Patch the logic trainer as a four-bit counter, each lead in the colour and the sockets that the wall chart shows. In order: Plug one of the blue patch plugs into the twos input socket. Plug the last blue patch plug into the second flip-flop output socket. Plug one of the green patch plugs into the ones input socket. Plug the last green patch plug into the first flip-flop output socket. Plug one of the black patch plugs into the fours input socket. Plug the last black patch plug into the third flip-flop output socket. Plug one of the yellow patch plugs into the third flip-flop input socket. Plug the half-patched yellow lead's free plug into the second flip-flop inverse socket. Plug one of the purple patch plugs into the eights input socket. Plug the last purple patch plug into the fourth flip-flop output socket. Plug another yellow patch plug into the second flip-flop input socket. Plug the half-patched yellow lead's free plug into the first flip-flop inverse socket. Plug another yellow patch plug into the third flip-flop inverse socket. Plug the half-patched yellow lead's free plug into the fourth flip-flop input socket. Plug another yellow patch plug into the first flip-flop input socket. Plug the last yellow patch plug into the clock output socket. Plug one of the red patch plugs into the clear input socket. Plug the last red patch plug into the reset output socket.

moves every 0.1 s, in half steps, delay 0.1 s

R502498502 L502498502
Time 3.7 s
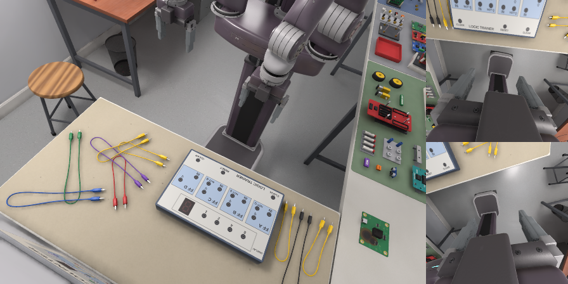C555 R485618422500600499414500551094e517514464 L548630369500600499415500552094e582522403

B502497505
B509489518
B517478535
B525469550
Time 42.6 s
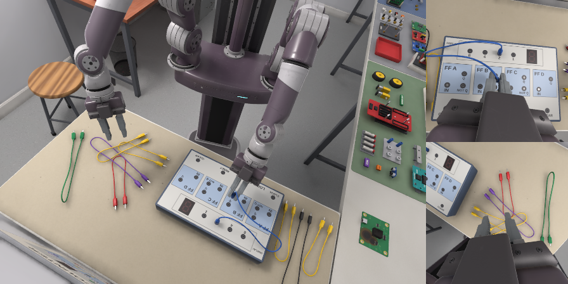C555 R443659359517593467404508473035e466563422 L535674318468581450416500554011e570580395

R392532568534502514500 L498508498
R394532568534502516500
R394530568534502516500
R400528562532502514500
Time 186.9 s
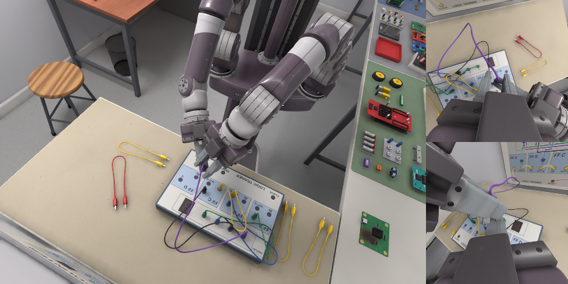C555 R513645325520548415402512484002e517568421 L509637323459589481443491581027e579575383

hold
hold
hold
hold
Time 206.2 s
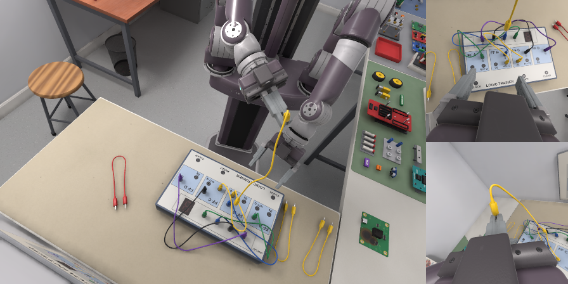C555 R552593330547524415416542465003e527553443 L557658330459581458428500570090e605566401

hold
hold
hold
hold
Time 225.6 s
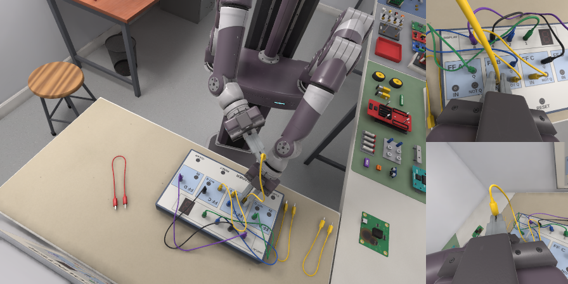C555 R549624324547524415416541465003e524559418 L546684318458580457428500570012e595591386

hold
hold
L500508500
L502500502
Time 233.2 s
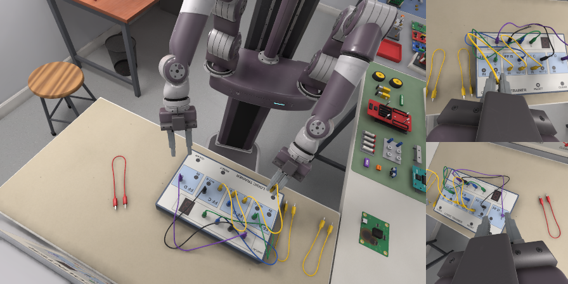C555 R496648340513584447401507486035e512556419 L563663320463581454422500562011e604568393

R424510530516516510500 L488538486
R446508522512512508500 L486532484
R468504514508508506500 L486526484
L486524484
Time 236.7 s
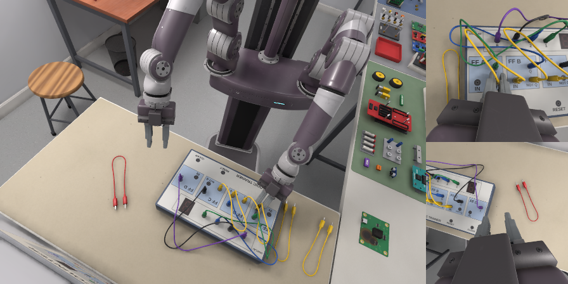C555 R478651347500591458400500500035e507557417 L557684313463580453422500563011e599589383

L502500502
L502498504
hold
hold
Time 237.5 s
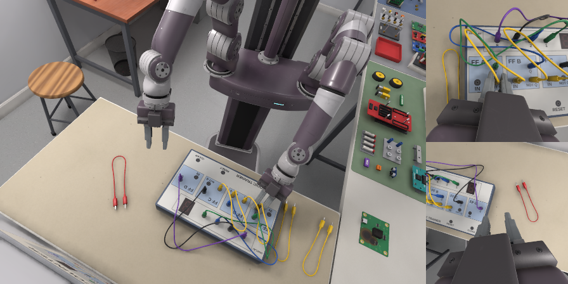C555 R478651346500591458400500500035e508557417 L557684313463581454422500563026e599588384

hold
hold
hold
L504496502
L508484510
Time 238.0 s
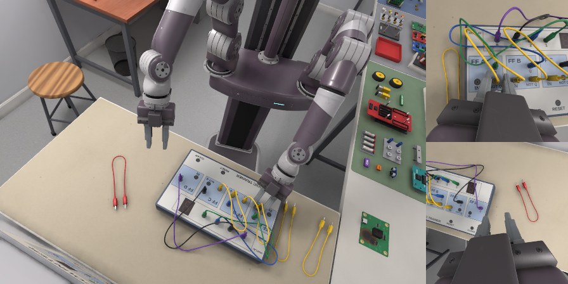C555 R478651346500591458400500500035e508557417 L557684313463581454422500563026e599588384

L514470518
L520458524
L522450528
L522442530
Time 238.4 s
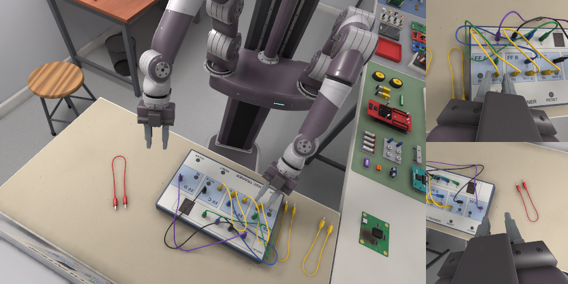C555 R478651347500591458400500500035e508557418 L560677317463580454422500562026e601583388

L524436528
Re500502500 L526420528502500500500e516418526
L532410528504500498500
L546430520508500494500
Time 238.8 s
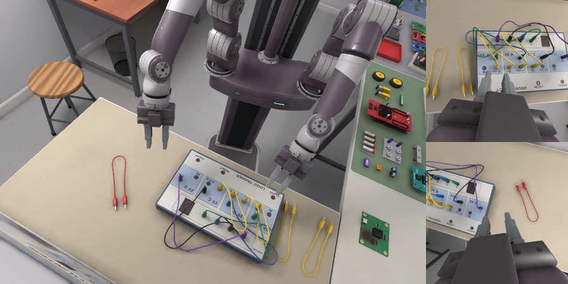C555 R478651346500591458400500500035e508557417 L565661323463581454422500562026e606569395

L562460508514500492500
L582498492520498486500
L598526480526498480500
L608542472530498478500
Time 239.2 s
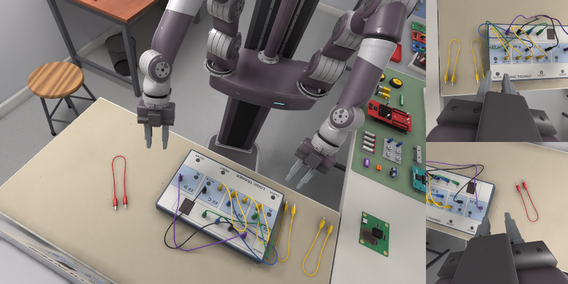C555 R478651347500591458400500500035e508557417 L580655323470588463422499562026e610557395

L612548470530498478500
L612548470528498476500
L612546472528498476500
L610548472528498476500
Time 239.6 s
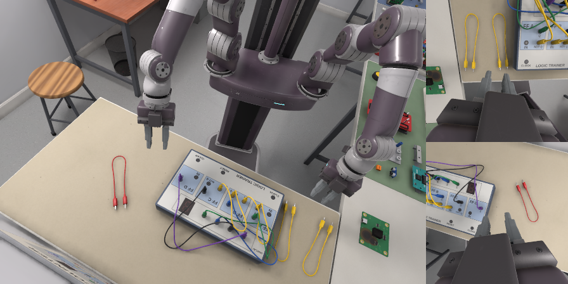C555 R478651346500591458400500500035e508557418 L604665316486598484421499561026e615564381

L602552474526498478500
L572562482518498484500
L540570492508498490500
L516558498
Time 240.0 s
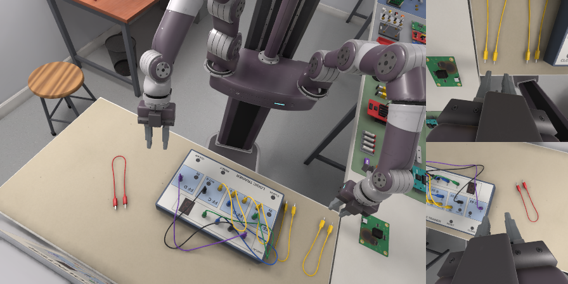C555 R478651346500591458400500500035e508557418 L621676311498600499420499560026e621576367

L504542502
L500522502500500498500
hold
hold
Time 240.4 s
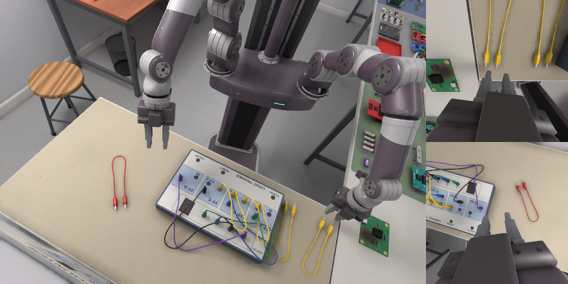C555 R478651346500591458400500500035e508557418 L623685311500600501420500560026e621582362

hold
L502514506498498500493
L506530508498496500500
L506540508
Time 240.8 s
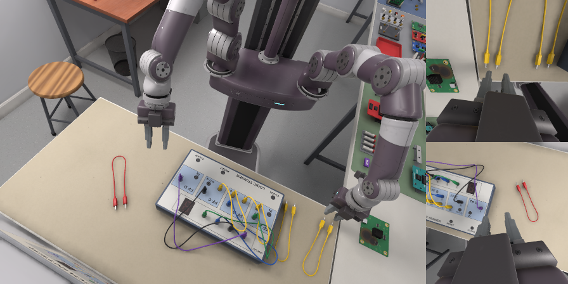C555 R478651346500591458400500500035e508557418 L623688311500600500419500559019e621582362

L506540506500496500500
L504534504
L502528504
L500524504
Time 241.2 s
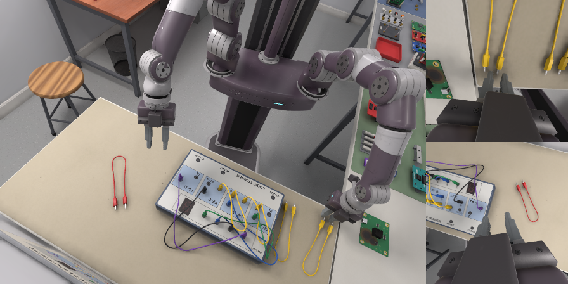C555 R478651346500591458400500500035e508557418 L624696312500600500418500557019e622587359

L500522504
L500514502
hold
hold
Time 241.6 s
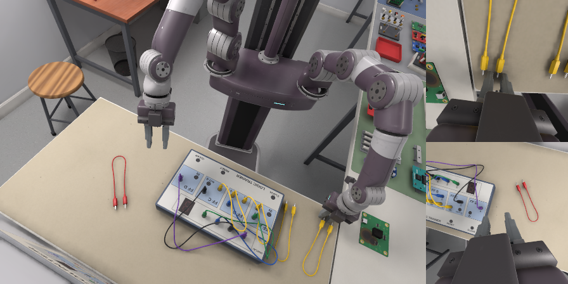C555 R478651347500591458400500500035e508557418 L624700312500600499418501557019e622590358

hold
R518502502498500500540 L500504502500500502481
R538504502494498500540
R560508504492496500540
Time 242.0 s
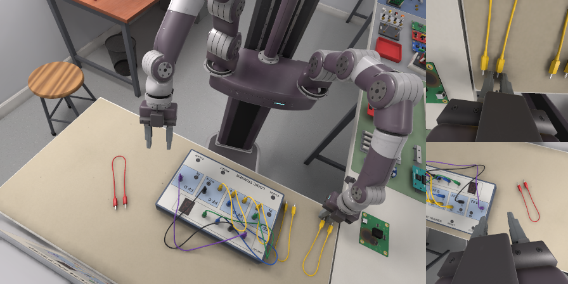C555 R481652347500590457400500500061e508557418 L624700312500600499418501557004e622590358

R578510506488494500516 L498500504
R596512506486492498500e534494518 L498484504
R606514508484492498500e538496518 L500462502
R598512508486492498500 L500438500498498500500
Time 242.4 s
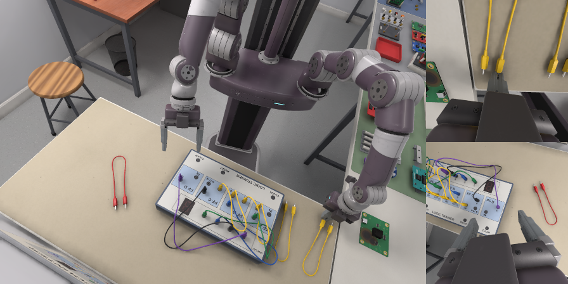C555 R496654347502587450400500496090e515556421 L624699312500600499418500557003e622589359

R582512510488494500500 L500422498494496502500
R562508508490494498500 L498406494484490506500
R542506506494496498500 L498398488474482510500
R522502502 L496388484464476516500
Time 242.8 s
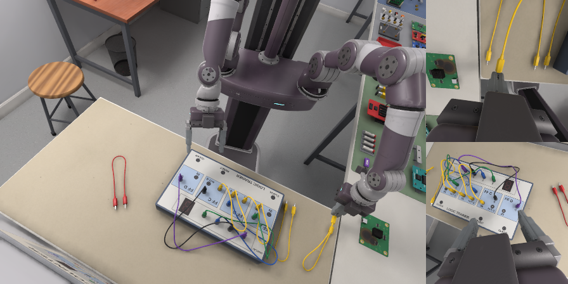C555 R515657348505581442400500491090e522559427 L624680311497599490415503552003e623578366

L496380478458472522500
L496372476454472526500
L498372478454474528500
L498370476454474530500
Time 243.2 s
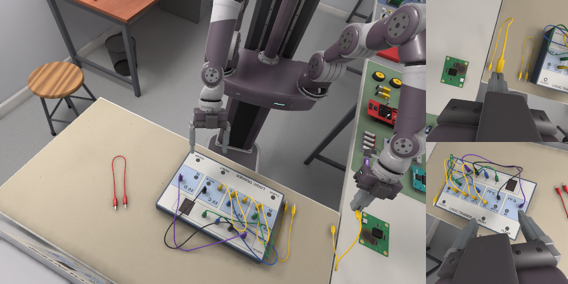C555 R517657348505581442400500491090e523560428 L623657307487592462407502536003e624562384

L498368472454476532500
L498368468454478534500
L496368468454482536500
L492376474458488536500
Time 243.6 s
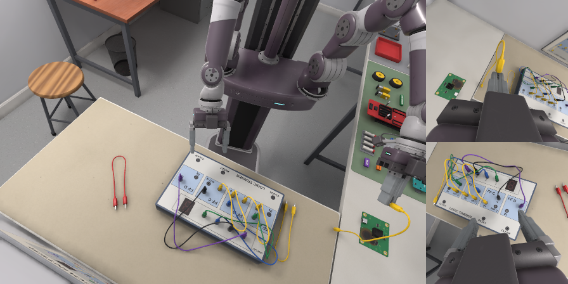C555 R517657348505581442400500491090e523560428 L622625300477565428403486519003e625555400

L488388480462494532500
L482412488472500524500e498494522
L476436494482504518500e498492512
L470454500490508514500e498494506
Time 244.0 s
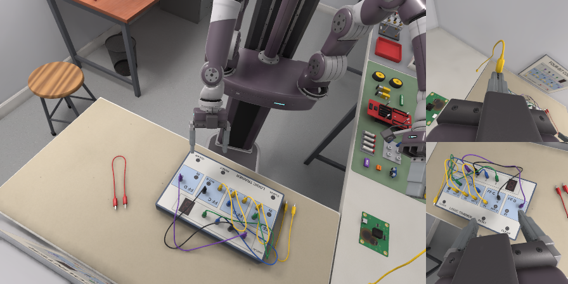C555 R517657348505581442400500491090e523560428 L619604296468540414407471521003e624554408

L466468504496512510500e498498504
L458480512500516504500e498498504
L448488520504520502500e496496506
L440492528504522502500e494494510
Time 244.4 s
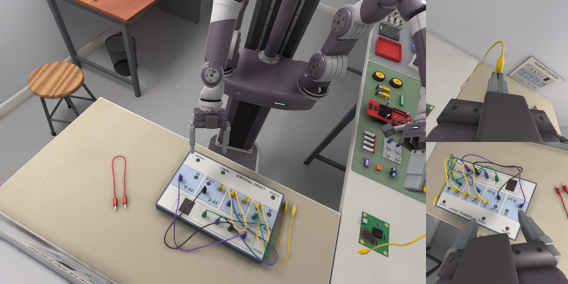C555 R517657348505581442400500491090e523560428 L611598298458537417411466531003e623553409

L432494532504522500500e492494512
L428496536504522500500e490496516
L426494540504522502500e490496516
L422494544502522504500e490496518
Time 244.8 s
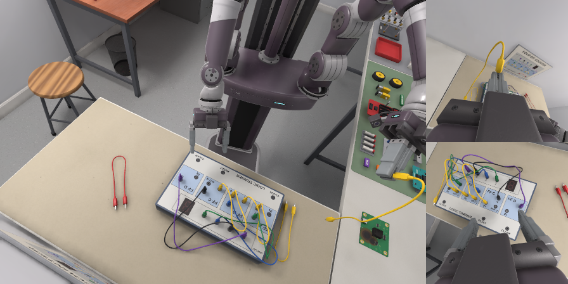C555 R517657348505581442400500491090e523559428 L596597304445539426417464543003e621552412

L418494546500522504500e490496518
L414494548500522504500e490498516
L414494548500522504500e492498514
L416494548500522504500e492498512
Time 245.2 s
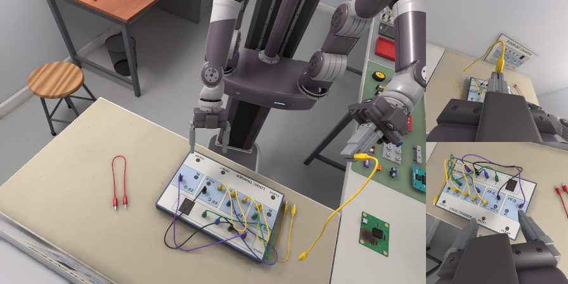C555 R517657348505581442400500491090e523559428 L578596314433538436426462555003e619551416

L416494548498522504500
L416494548498522506500
L416492548498522508500
L416492548496522508500
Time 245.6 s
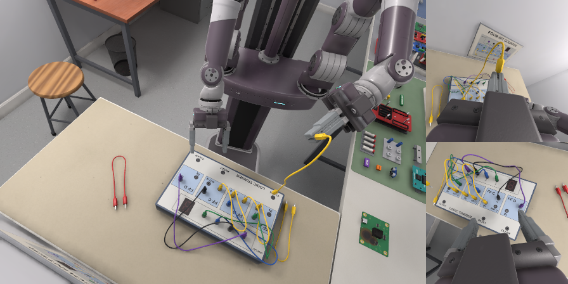C555 R517657348505581442400500491090e523559428 L560595324423534447437460566003e618551418

L416492548496520508500
L416494548496520510500
L420494546496518510500
L428494542496516508500
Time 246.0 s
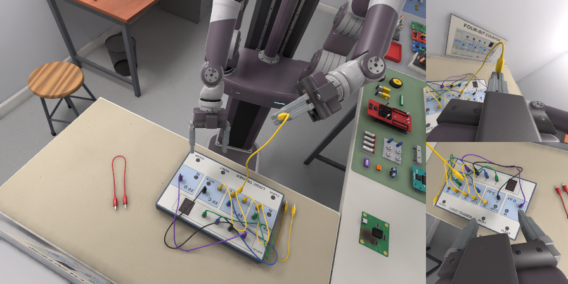C555 R517657348505581442400500491090e523559428 L544594333415529456448459575003e616552418

L438496536496512504500
L448498530
L456498524
L462498522
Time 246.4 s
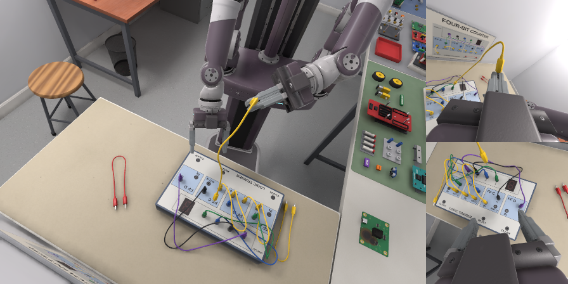C555 R517657348505581442400500491090e523559428 L529593341410525463456459580003e614553417

L466500522
L474500518
L480498512
L490498506
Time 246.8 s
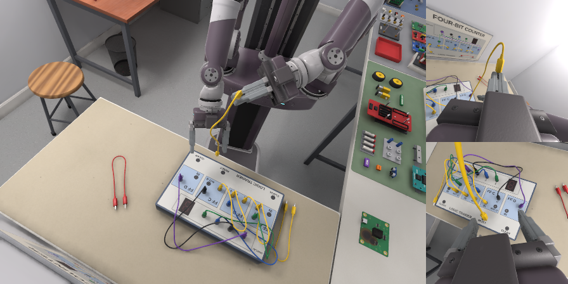C555 R517657348505581442400500491090e523559428 L521593345410525463456459580003e612553418

hold
hold
hold
hold
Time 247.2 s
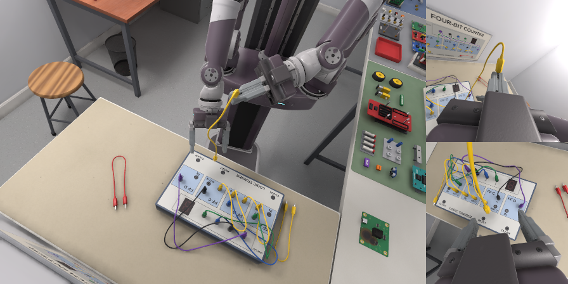C555 R517657348505581442400500491090e523559428 L521593345410524463456459580003e612553417

hold
hold
hold
hold
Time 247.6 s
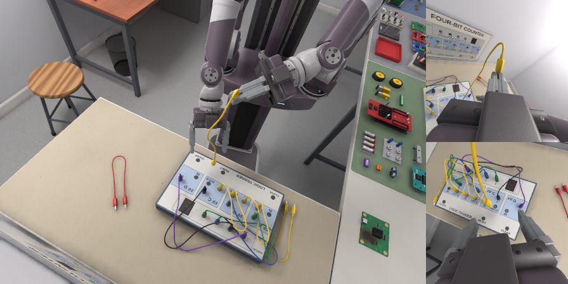C555 R517657348505581442400500491090e523559428 L521593345410524463456459580003e612553417

hold
hold
hold
hold
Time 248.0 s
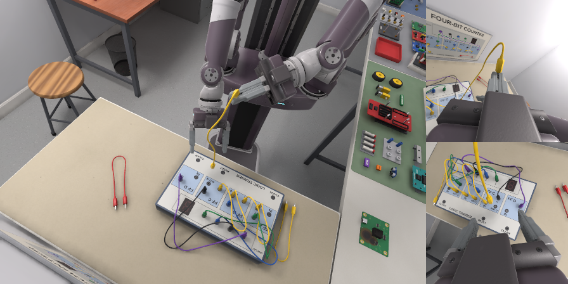C555 R517657348505581442400500491090e523559428 L521593345410524463456459580003e612553417

hold
hold
hold
hold
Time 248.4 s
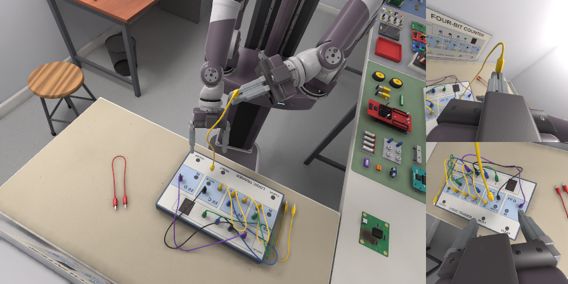C555 R517657348505581442400500491090e523559428 L521593345410524463456459580003e612553417

hold
hold
hold
hold
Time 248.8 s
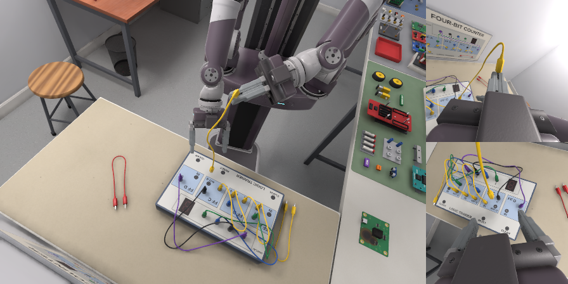C555 R517657348505581442400500491090e523559428 L521593345410524463456459580003e612553417

hold
hold
hold
hold
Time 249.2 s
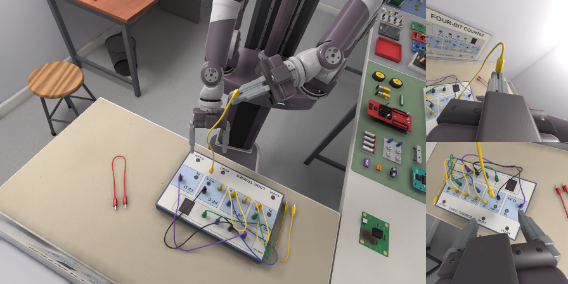C555 R517657348505581442400500491090e523559428 L521593345410524463456459580003e612553417

hold
hold
hold
hold
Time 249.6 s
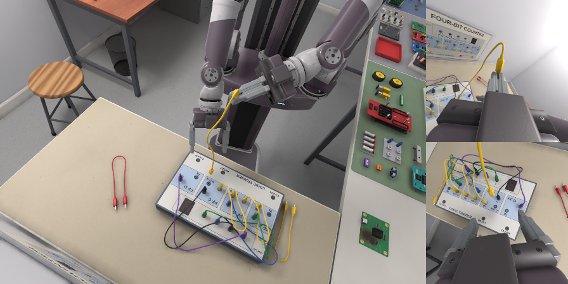C555 R517657348505581442400500491090e523559428 L521593345410524463456459580003e612553417

hold
hold
hold
hold
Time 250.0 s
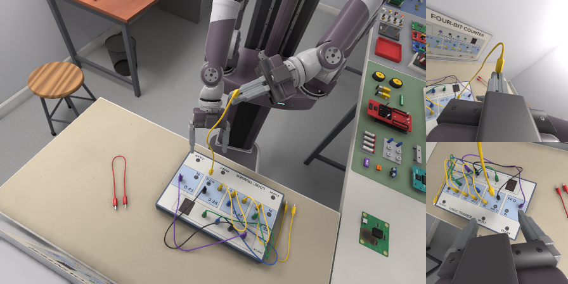C555 R517657348505581442400500491090e523559428 L521593345410524463456459580003e612553417

R504500486498500500460
R506500470498500500460
R508500456500500500460
R510500446500500500479
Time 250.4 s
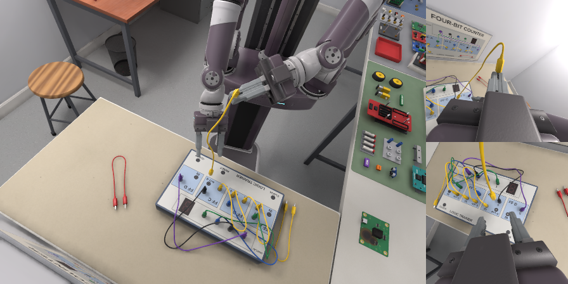C555 R517657344505581441400500491046e523560425 L521593346410524463456459580003e612553417

R510502448
R506500458
R504496466
R504496472
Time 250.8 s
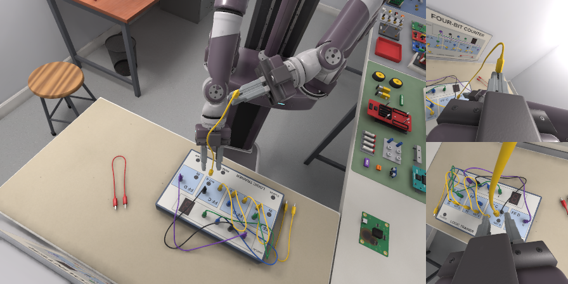C555 R519658334506581442400500491034e522561415 L521593345410524463456459580003e612553418

R502498484
hold
R500496502
hold
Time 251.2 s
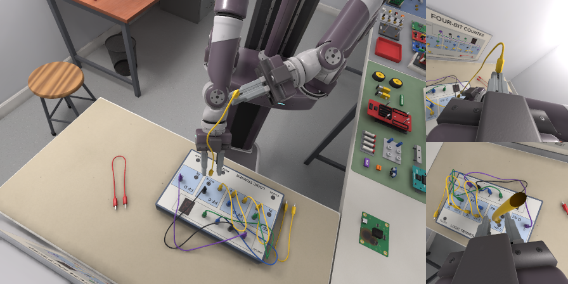C555 R519658330506581441400500491034e522562411 L521593345410524463456459580003e612553417

hold
hold
R502498502500500500466
hold
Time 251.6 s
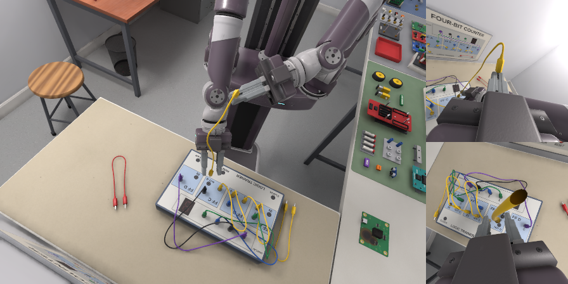C555 R519658330506581441400500491034e522562412 L521593345410524463456459580003e612553417

hold
hold
R500500502 L500500502
R502514508498500500500 L500512500
R504528514498498500500 L498528498e488502484
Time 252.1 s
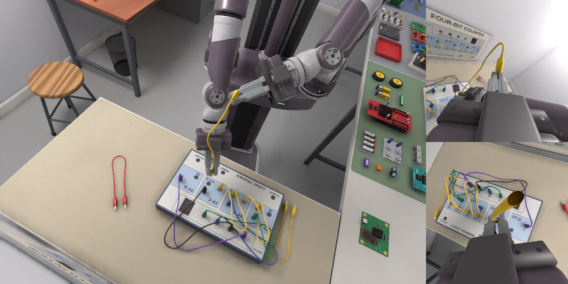C555 R519659330506581441400500491011e522562412 L520593345410524463456459580003e612553417

R506542522496498500500e500518510 L498546494e480502474
R504552524496498500500 L494562488e474510464
R502554518 L494578484
R502546510498498500500 L492590484
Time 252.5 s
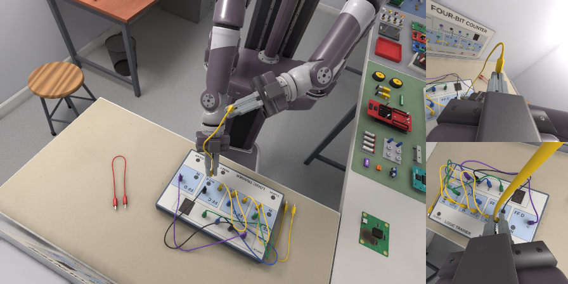C555 R520669334507579439401500489011e522568413 L519605343410525463456459580003e608554412

R502534506 L494580486
R502530504 L496568488
R502516502 L498550492
R502504502 L498532496
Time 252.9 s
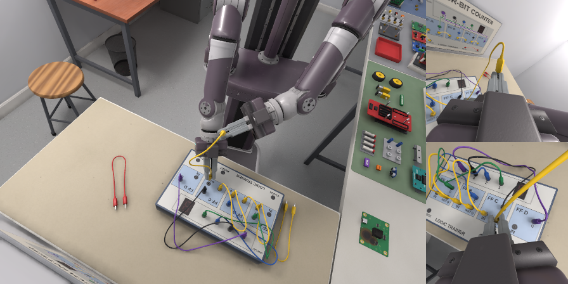C555 R520676335507579439401500489011e522577413 L518621340410524463456459580003e601561402

R502498504 L500516500
hold
hold
hold
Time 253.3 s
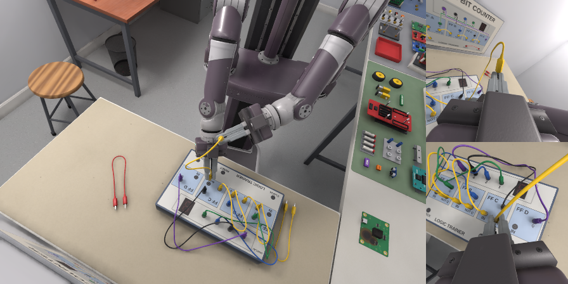C555 R520676335507579439401500489011e522577414 L517625339410524463456459580003e599563400

R500504502
R502510502
R502510498
R502508494
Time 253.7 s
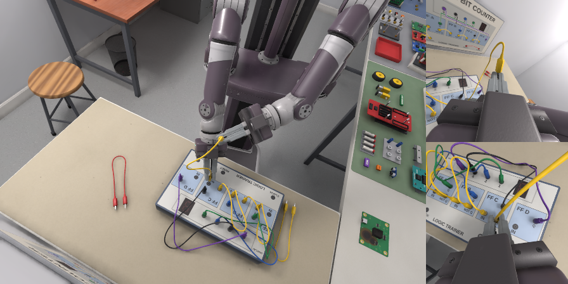C555 R520678335507579439401500489011e522579413 L517625339410524463456459580003e599563400

R500506492
R500504492
R502510498
R502518502
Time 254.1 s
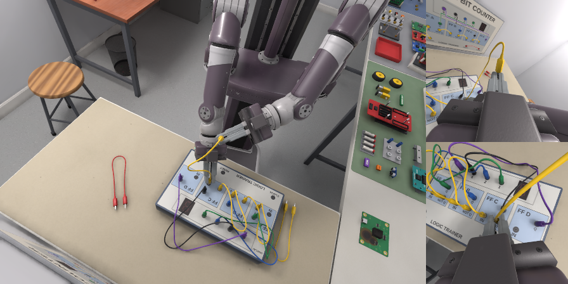C555 R520679333507579439401500489011e522580411 L517625339410524463456459580003e599563400

R500520504
hold
hold
hold
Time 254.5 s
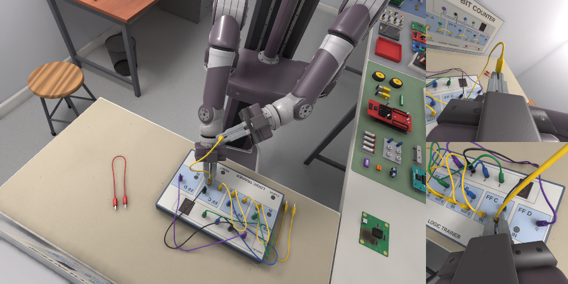C555 R520681333507578438401500488011e522582412 L517625339410524463456459580003e599563400

R502516500
R502526498
R502528498
R500526496
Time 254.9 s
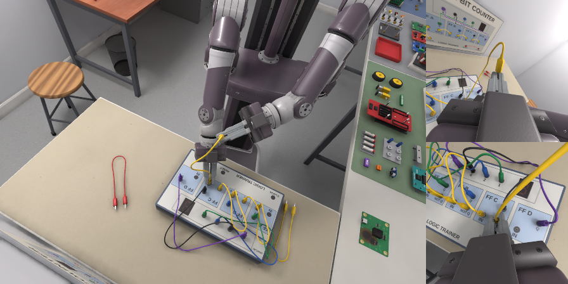C555 R520683333507578437401500489011e522584412 L517625340410524463456459580003e599563400

R500522496
hold
hold
hold
R502508498
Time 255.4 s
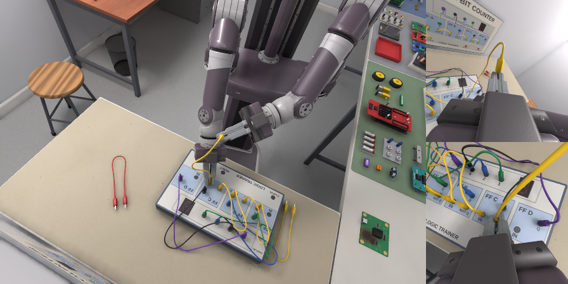C555 R520683333507578437401500488011e522585412 L517625340410524463456459580003e599563400

R502500502
R502498502
hold
hold
